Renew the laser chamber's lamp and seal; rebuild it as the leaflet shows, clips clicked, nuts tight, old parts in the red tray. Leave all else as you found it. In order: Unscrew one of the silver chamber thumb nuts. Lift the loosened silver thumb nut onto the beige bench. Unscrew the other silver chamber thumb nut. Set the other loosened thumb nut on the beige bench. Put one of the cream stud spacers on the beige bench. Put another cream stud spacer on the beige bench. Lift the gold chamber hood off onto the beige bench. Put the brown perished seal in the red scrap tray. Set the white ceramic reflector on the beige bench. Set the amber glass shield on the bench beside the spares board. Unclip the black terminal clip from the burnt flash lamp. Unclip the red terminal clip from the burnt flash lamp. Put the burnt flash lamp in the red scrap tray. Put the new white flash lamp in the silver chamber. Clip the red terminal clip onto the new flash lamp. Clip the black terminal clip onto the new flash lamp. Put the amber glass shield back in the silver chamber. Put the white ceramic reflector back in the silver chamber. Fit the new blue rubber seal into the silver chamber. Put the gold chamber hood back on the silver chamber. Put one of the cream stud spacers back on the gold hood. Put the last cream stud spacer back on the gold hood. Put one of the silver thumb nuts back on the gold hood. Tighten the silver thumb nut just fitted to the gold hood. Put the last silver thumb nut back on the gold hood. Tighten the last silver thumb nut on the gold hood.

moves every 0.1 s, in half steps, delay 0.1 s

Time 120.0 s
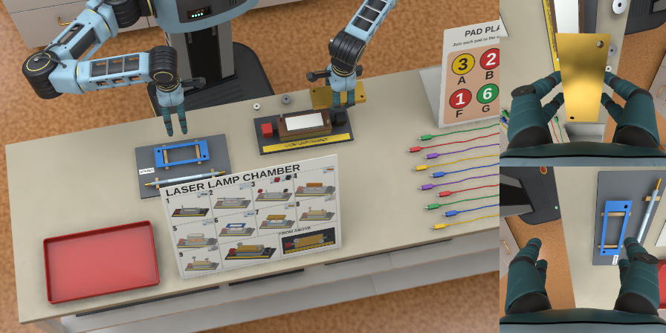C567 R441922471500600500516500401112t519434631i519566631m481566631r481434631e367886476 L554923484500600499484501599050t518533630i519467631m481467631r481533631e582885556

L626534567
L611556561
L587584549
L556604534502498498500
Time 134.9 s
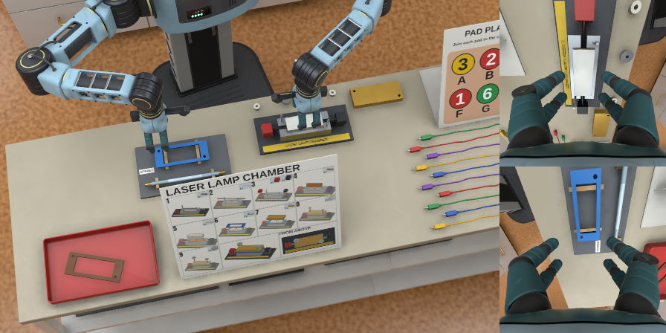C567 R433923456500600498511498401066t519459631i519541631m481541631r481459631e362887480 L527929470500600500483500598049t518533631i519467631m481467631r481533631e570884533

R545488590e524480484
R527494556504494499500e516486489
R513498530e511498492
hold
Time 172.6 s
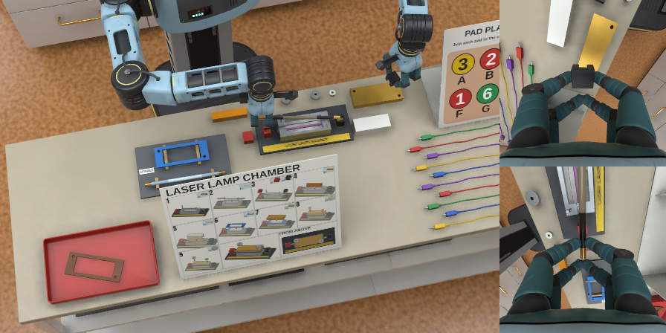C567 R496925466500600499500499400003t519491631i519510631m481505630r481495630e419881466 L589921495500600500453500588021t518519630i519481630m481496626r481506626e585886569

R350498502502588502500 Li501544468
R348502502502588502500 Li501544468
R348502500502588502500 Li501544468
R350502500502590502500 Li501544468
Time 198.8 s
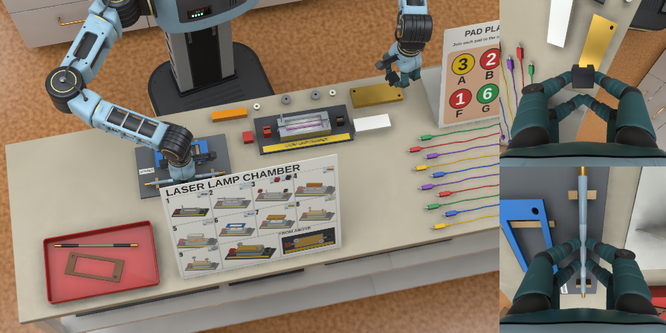C567 R447948433500600500516500401003t519491631i519510631m481510631r481491631e379892469 L589921495500600500453500588021t518519630i519481630m481496626r481506626e585886569

R513406508 Li502544469
R535394519 Li502544469
R566402534 Li502544469
R595428548 Li502544469
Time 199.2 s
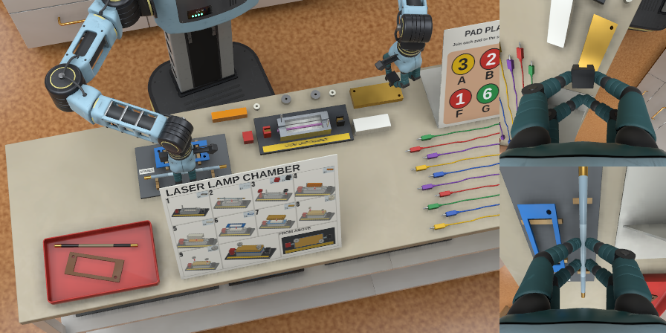C567 R449935434500600500516500401003t519491631i519510631m481510631r481491631e381888469 L589921495500600500453500588021t518519630i519481630m481496626r481506626e585886569

R616454556e592468479 Li502544469
R627474561e604476481 Li502544469
R630484564e613482486 Li502544469
R632488566e616486493 Li502544469
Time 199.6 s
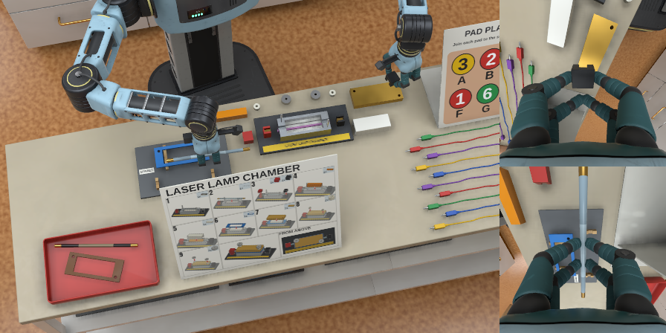C567 R466926442500600500516500401003t519491631i519510631m481510631r481491631e394882465 L589921495500600500453500588021t518519630i519481630m481496626r481506626e585886569

R632488566 Li502544469
R632490566 Li502544469
R632490566 Li502544469
R630490564 Li502544469
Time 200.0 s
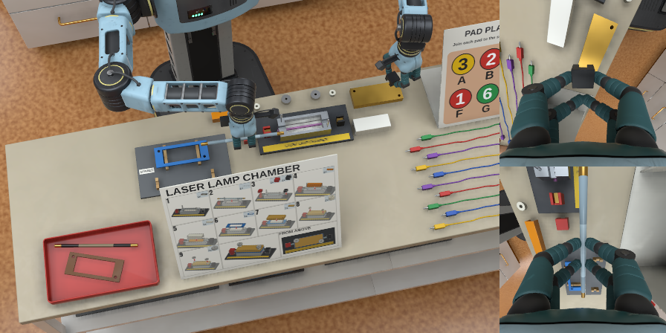C567 R488924452499600500516500401003t519491631i519510631m481510631r481491631e414880465 L589921495500600500453500588021t518519630i519481630m481496626r481506626e585886569

R630488564 Li502544469
R630492564 Li502544469
R628498563 Li502544469
R610516555 Li502544469
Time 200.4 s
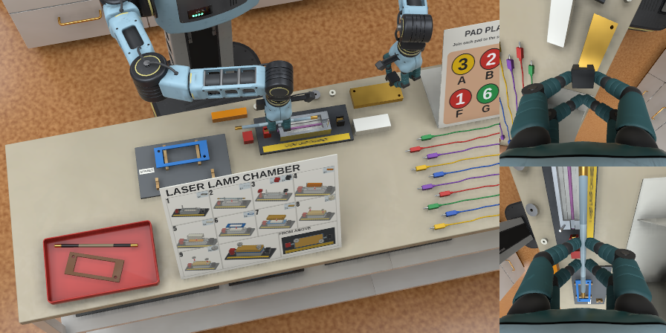C567 R510922463499600500516501401003t519491631i519510631m481510631r481491631e435878471 L589921495500600500453500588021t518519630i519481630m481496626r481506626e585886569

R579542540 Li502544469
R546566523 Li502544469
R520584511 Li502544469
R507580503 Li502544469
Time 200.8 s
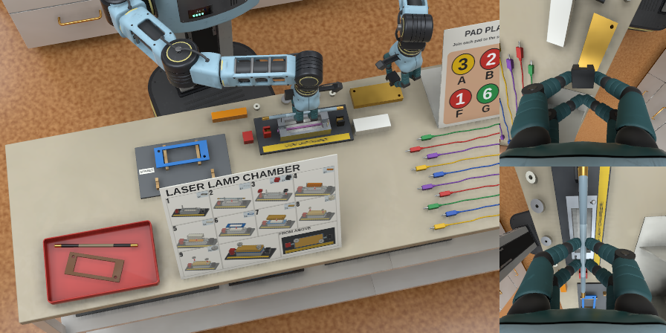C567 R526927470499600500516500401003t519491631i519510631m481510631r481491631e450881480 L589921495500600500453500588021t518519630i519481630m481496626r481506626e585886568

R498564502 Li502544469
R498540500 Li502544469
R496524501 Li502544469
R496512501 Li502544469
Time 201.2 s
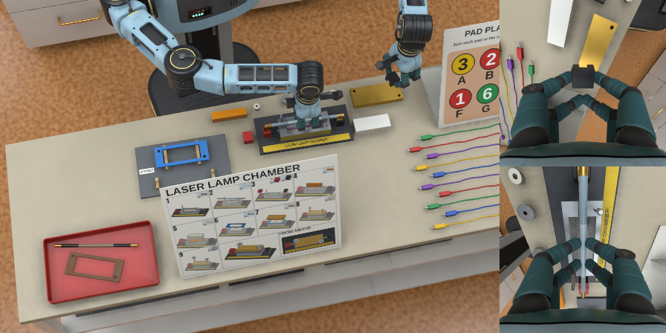C567 R527939470500600500516500401003t519491631i519510631m481510631r481491631e450886480 L589921495500600500453500588021t518519630i519481630m481496626r481506626e585886568

Li502544469
Li502544469
Rt500515493i500477487m500475486 Li502544469
Li502544469
Li502544469
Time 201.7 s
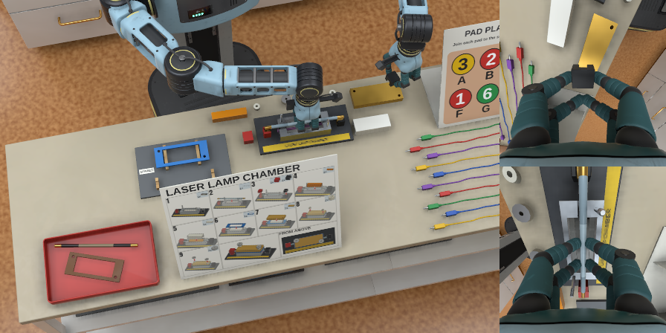C567 R527941470500600500516500401003t519491631i519510631m481510631r481491631e450887479 L589921495500600500453500588021t518519630i519481630m481496626r481506626e585886569

Li502544469
Li502544469
Li502544469
Li502544469
Li502544469
Li502544469
Li502544469
Li502544469
Li502544469
Li502544469
Li502544469
Li502544469
Li502544469
Li502544469
R496502503500498500500 Li502544469
R496506503 Li502544469
R496510503 Li502544469
R496510501 Li502544469
R496510501 Li502544469
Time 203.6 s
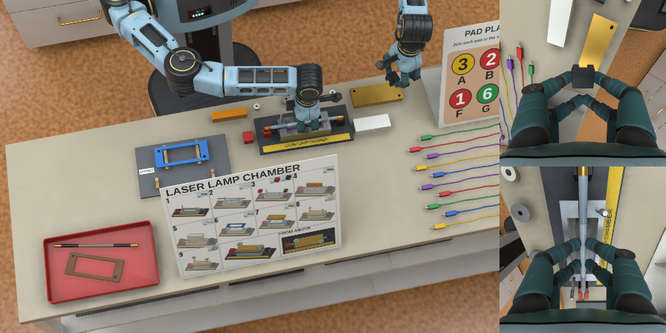C567 R527942471500600500517500401003t519491631i519510631m481510631r481491631e450887479 L589921495500600500453500588021t518519630i519481630m481496626r481506626e585886568

R496510501 Li502544469
R496508503 Li502544469
R496506503 Li502544469
Lt500470485i502544469
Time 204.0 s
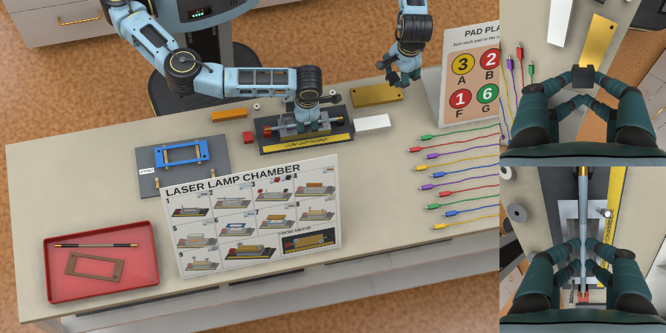C567 R527943471500600500517500401003t519491631i519510631m481510631r481491631e450888479 L589921495500600500453500588021t518519630i519481630m481496626r481506626e585886568

R498502500 Li502544469
Li502544469
Li502544469
Li502544469
Li502544469
Li502544469
Li502544469
Rt500507497i500487494m500487494r500512494 Li502544469
Rt500501500i500501500m500501500r500500501 Li502544469
Rt500498500i500502500m500502500r500498500 Li502544469
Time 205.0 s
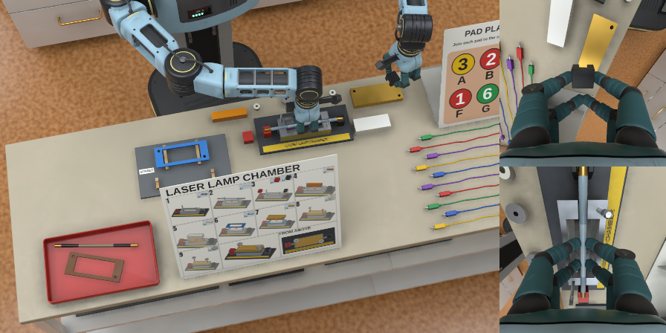C567 R527944470500600500517500401003t519491631i519510631m481510631r481491631e450889479 L589921495500600500453500588021t518519630i519481630m481496626r481506626e585886568

Rt500496500i500504500m500504500r500496500 Li502544469
Rt500496500i500504500m500504500r500495500 Li502544469
Rt500496500r500496500 Li502544469
Ri500505501m500505501r500496501 Li502544469
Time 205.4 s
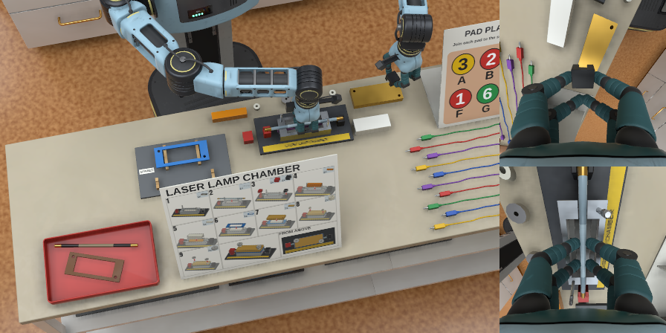C567 R527944470500600500517500401006t519489630i519512630m481511630r481489630e450888479 L589921495500600500453500588021t518519630i519481630m481496626r481506626e585886568

Rt500495501m500506501r500495501 Li502544469
R496498503i500506501r500494501 Li502544469
R496496503t500494502i500507502m500507502 Li502544469
R496484503i500507502m500507502r500493502 Li502544469
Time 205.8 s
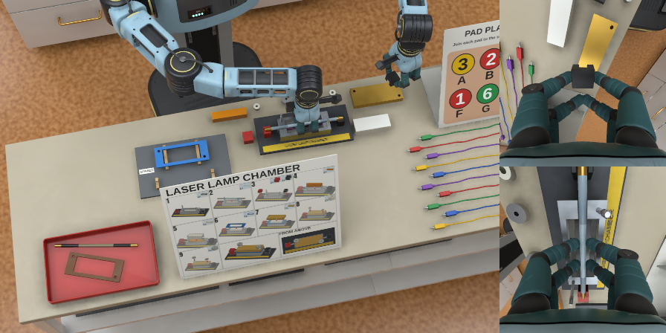C567 R527943470500600500517500401008t519489630i519512630m481512630r481489630e450888479 L589921495500600500453500588021t518519630i519481630m481496626r481506626e585886568

R496468501t500494502i500507502m500507502 Li502544469
R494446501i500507502m500507502r500494502 Li502544469
R492422499t500498500i500500501m500502500r500499500 Li502544469
R473418498t500501500i500497500m500498500r500502500 Li502544469
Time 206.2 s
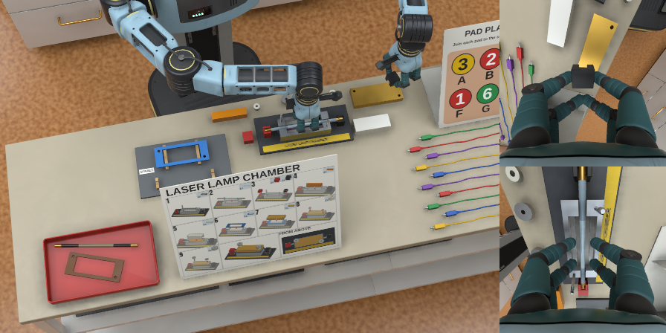C567 R526936470500600500517500401020t519483632i519519632m481519632r481483631e450885479 L589921495500600500453500588021t518519630i519481630m481496626r481506626e585886568

R444430493t500502499i500496499m500496499 Li502544469
R411454486 Li502544469
R385476480 Li502544469
R369492477 Li502544469
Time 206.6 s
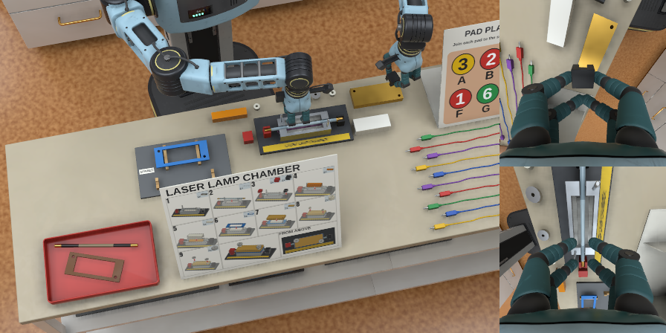C567 R518927469500600499517499401015t519485631i519516631m481516631r481485631e443881475 L589921495500600500453500588021t518519630i519481630m481496626r481506626e585886568

R363498478 Li502544469
R363510480 Li502544469
R372522482 Li502544469
R394540485 Li502544469
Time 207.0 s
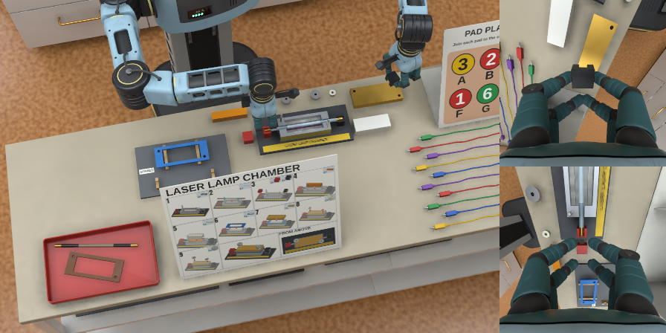C567 R496927465501600499517499401014t519485631i519515631m481515631r481485631e422881466 L589921495500600500453500588021t518519630i519481630m481496626r481506626e585886569

R423554490 Li502544469
R454558493e457524495 Li502544469
R477548498e479518497 Li502544469
R490534500e494510499 Li502544469
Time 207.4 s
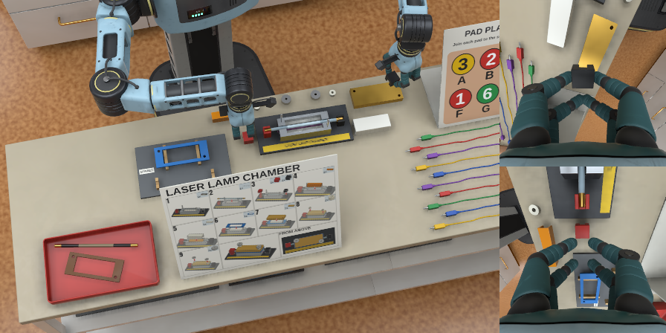C567 R484937463500600500517500401014t519485631i519515631m481515631r481485631e407885464 L589921495500600500453500588021t518519630i519481630m481496626r481506626e585886569

R494520501 Li502544469
Li502544469
R496504501 Li502544469
Li502544469
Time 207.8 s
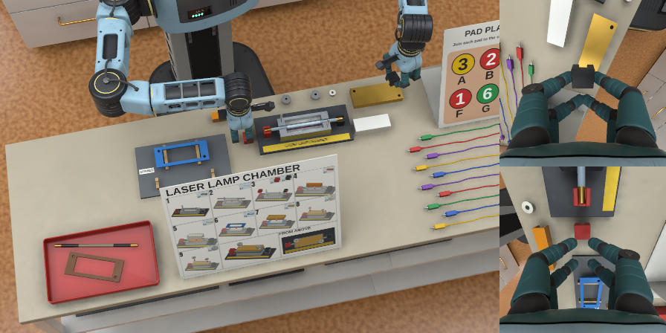C567 R484939463500600500517500401014t519485631i519515631m481515631r481485631e407886464 L589921495500600500453500588021t518519630i519481630m481496626r481506626e585886569

Li502544469
R498500502 Li502544469
Li502544469
Li502544469
Li502544469
Li502544469
Li502544469
R498502500t500494500i500506500m500506500r500494500 Li502544469
R498514502t500487500i500513500m500513500r500487500 Li502544469
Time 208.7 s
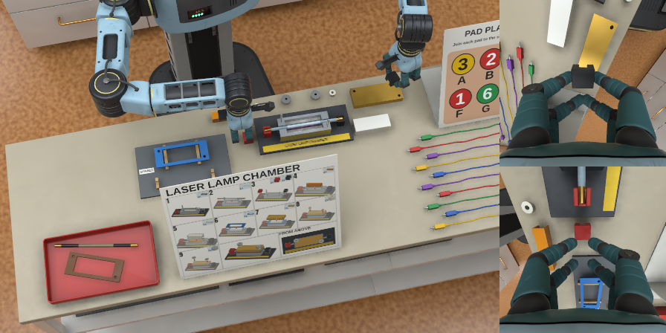C567 R484939463500600500517500401015t519485631i519515631m481515631r481485631e407886464 L589921495500600500453500588021t518519630i519481630m481496626r481506626e585886569

R498532502 Li502544469
R498548502 Li502544469
R498554502 Li502544469
R498548500 Li502544469
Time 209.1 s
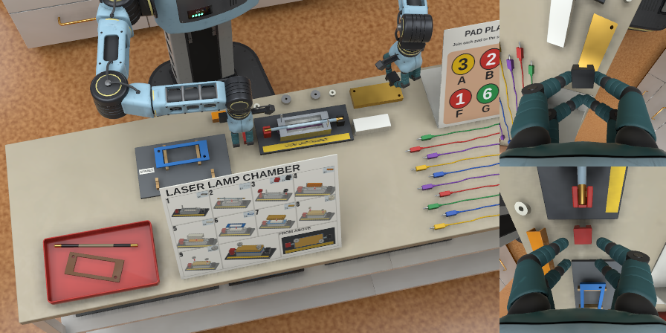C567 R484945463500600500517500401039t519472631i519527631m481527631r481473631e407888463 L589921495500600500453500588021t518519630i519481630m481496626r481506626e585886569

R498536502 Li502544469
R498522500 Li502544469
R498512502 Li502544469
R498506500 Li502544469
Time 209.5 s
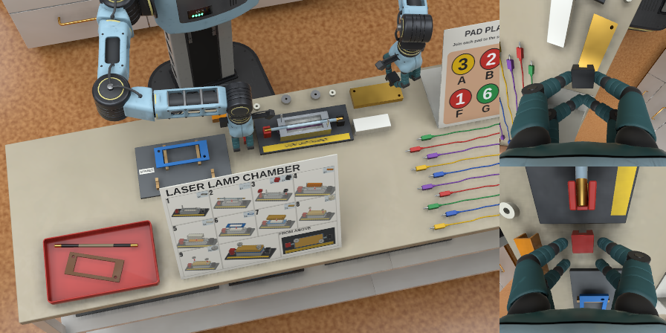C567 R484951463500600500517500401040t519472631i519528631m481528631r481472631e407891463 L589921495500600500453500588021t518519630i519481630m481496626r481506626e585886569

Li502544469
Li502544469
Li502544469
Li502544469
Li502544469
Li502544469
Li502544469
Li502544469
Li502544469
Rt500511500i500488500m500488500r500513500 Li502544469
Li502544469
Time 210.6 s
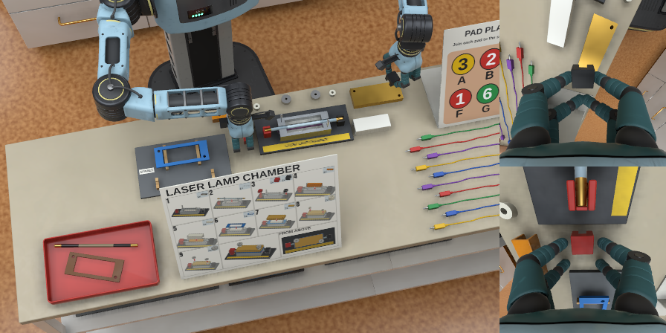C567 R484951463500600500517500401039t519472631i519528631m481528631r481472631e407892463 L589921495500600500453500588021t518519630i519481630m481496626r481506626e585886569

Rt500512500i500488500m500488500r500513500 Li502544469
Rt500505498i500492497m500492497r500508497 Li502544469
Rt500516493i500474488m500478489r500522488 Li502544469
Rt500526486i500460475m500466478r500534477 Li502544469
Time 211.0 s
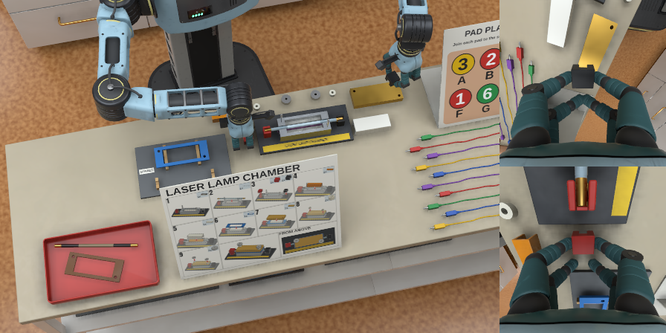C567 R484951463500600500517500401025t519480632i519521632m481515631r481486631e407891463 L589921495500600500453500588021t518519630i519481630m481496626r481506626e585886569

Rt500528485i500457472m500469478r500531477 Li502544469
Rt500530484i500456470m500472479r500528479 Li502544469
R496490503t500529485m500472480 Li502544469
R496474503i500455470 Li502544469
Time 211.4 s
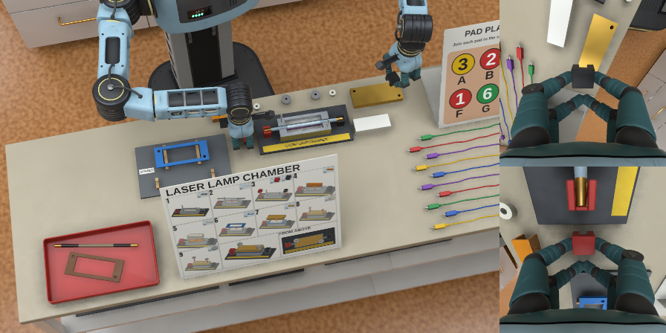C567 R484951463500600500517500401022t519482630i519520631m481505626r481496626e407892463 L589921495500600500453500588021t518519630i519481630m481496626r481506626e585886569

R500446502i500456470 Li502544469
R509418503 Li502544469
R525406506 Li502544469
R546418511 Li502544469
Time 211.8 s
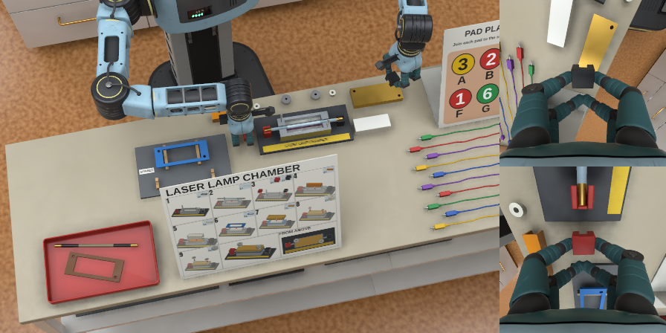C567 R484944463500600500517500401022t519482630i519520631m481505626r481496626e407889463 L589921495500600500453500588021t518519630i519481630m481496626r481506626e585886569

R559448513 Li502544469
R561482513 Li502544469
R548508510 Li502544469
R529520505 Li502544469
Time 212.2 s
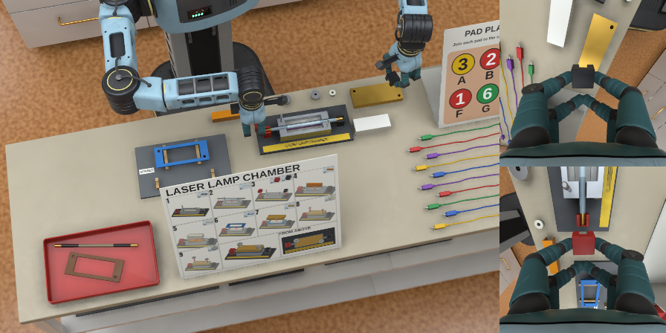C567 R493934465499600500517500401022t519482630i519520631m481505626r481496626e416884465 L589921495500600500453500588021t518519630i519481630m481496626r481506626e585886569

R513520504 Li502544469
R502516502 Li502544469
Li502544469
Li502544469
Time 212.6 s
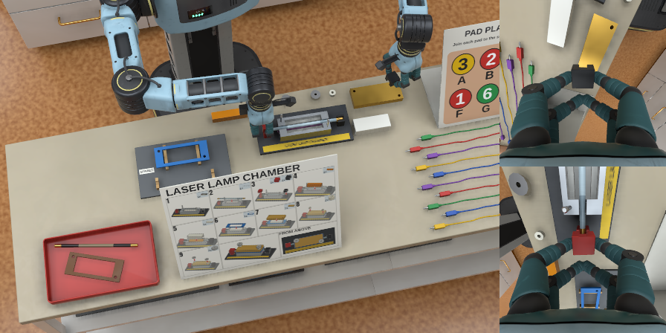C567 R497937465499600500517500401022t519482630i519520631m481505626r481496626e420886465 L589921495500600500453500588021t518519630i519481630m481496626r481506626e585886568

Li502544469
Li502544469
Li502544469
Li502544469
Li502544469
Li502544469
Li502544469
Li502544469
R498500502 Li502544469
R498504502500502500500 Li502544469
R499510504 Li502544469
R498514502 Li502544469
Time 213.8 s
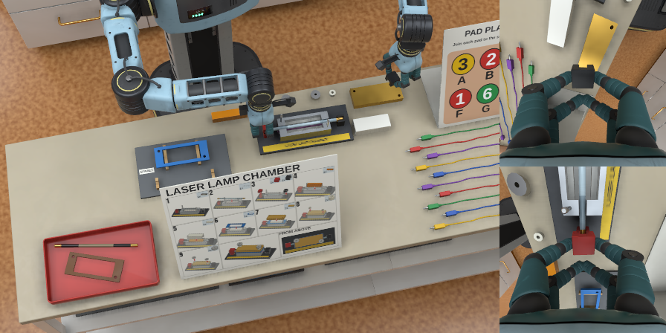C567 R497938466500600500516500401022t519482630i519520631m481505626r481496626e420886465 L589921495500600500453500588021t518519630i519481630m481496626r481506626e585886569

R496514503 Li502544469
R496516503 Li502544469
R496518503 Li502544469
R498518500 Li502544469
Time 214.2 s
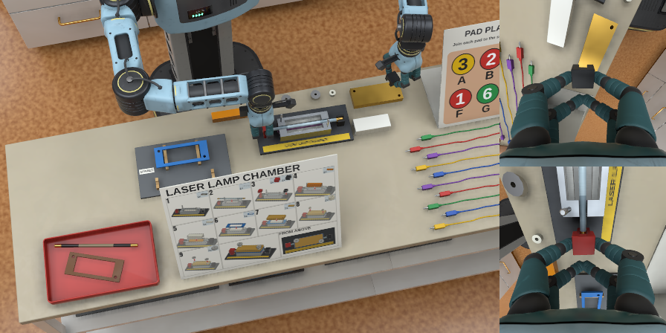C567 R497940466500600500516500401022t519482630i519520631m481505626r481496626e420887465 L589921495500600500453500588021t518519630i519481630m481496626r481506626e585886569

R498518500 Li502544469
R498518500500500498500 Li502544469
R498518502 Li502544469
R498518502 Li502544469
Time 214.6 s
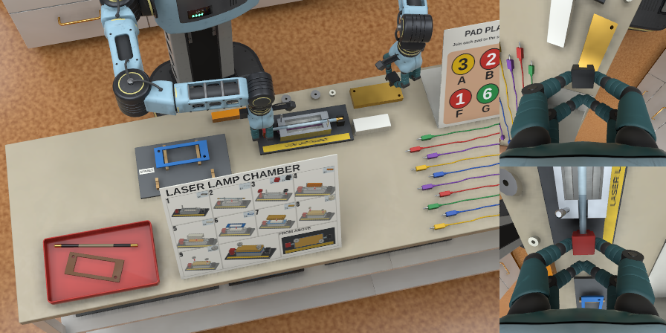C567 R497944466500600500516500401022t519482630i519520631m481505626r481496626e420888465 L589921495500600500453500588021t518519630i519481630m481496626r481506626e585886569

R498520502 Li502544469
Li502544469
R498518502t500528486i500455469 Li503544469
Rt500529485i500456471 Li503544469
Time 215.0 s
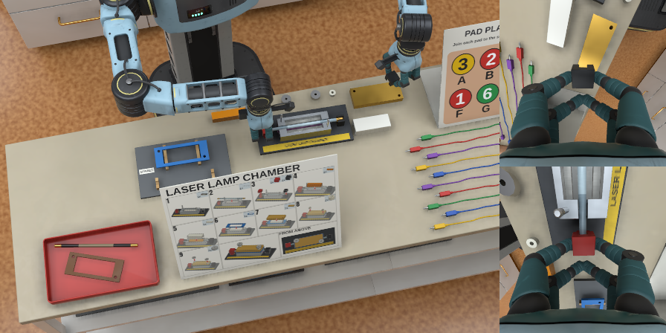C567 R497945466501600499516499401021t518482630i519520631m481505626r481496626e420889465 L589921495500600500453500588021t518519630i519481630m481496626r481506626e585886568

Li503544469
Li503544469
Li503544469
R498512502t500515494i500475489m500485491r500515491 L489504494500502500500i503544469
R498504502t500499500i500499500m500499500r500499500 L473510486500506500500i503544469
R498498502t500498500i500502500m500502500r500498500 L449522470500514500500i503544469
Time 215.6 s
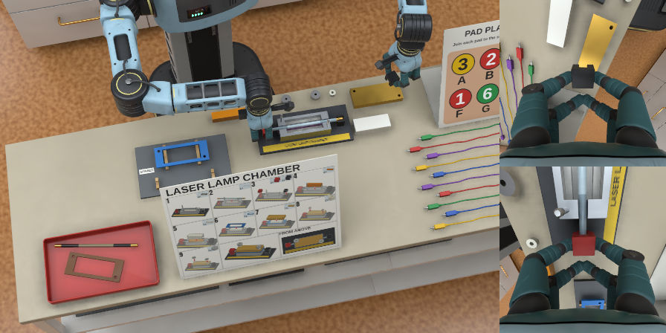C567 R497945466502600499515499401022t518482630i519521631m481505626r481495626e419889465 L589921495500600500453500589021t518519630i519481630m481496626r481506626e585886568

R498494500t500496500i500503500m500504500r500497500 L419532452500520500500i503544469
R498480502t500491501i500508500m500514502r500487502 L395542440500524500500i503544469
R496462503t500490501i500508500m500516503r500484503 L380546434498526500500i503544469
R488442502t500495501i500503500m500515503r500484503 L382548436498528500500i503544469
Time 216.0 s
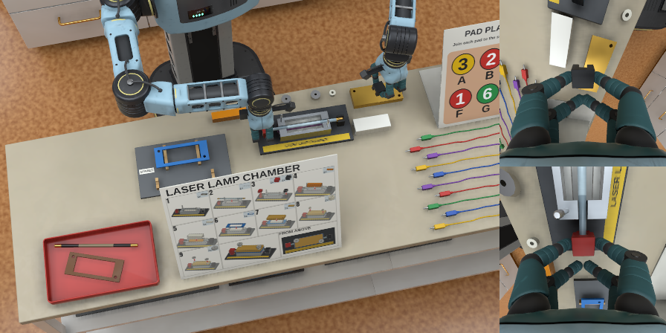C567 R497944466500600500516500401032t518477630i519525631m481511627r481490627e420889465 L578926488500600501462500592021t518519630i519481630m481496626r481506626e584887562

R474426502m500510502r500489502 L396548444498528500500i503544469
R446424505r500493502 L418542456498526500500i503544469
R408438509m500504501e416470495 L445534470498520500500i503544469
R378454510 L467524483498514500500i503544470
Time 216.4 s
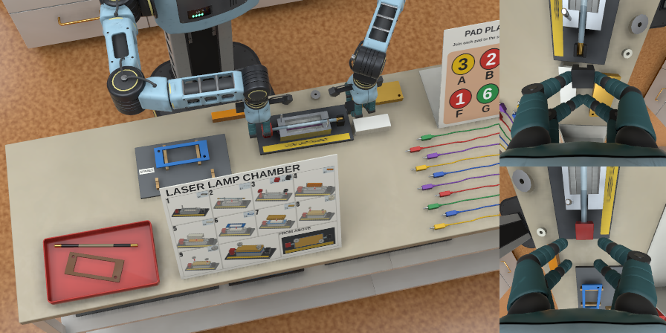C567 R494934466501600500516500401040t518472631i519528631m481526630r481474630e417884465 L561934478501600500477500597021t518519630i519481630m481496626r481506626e581889551

R360466510 L483516493i503544470
R354472511 L491510497i503544469
R354476511 Li503544469
R354476511 Li503544469
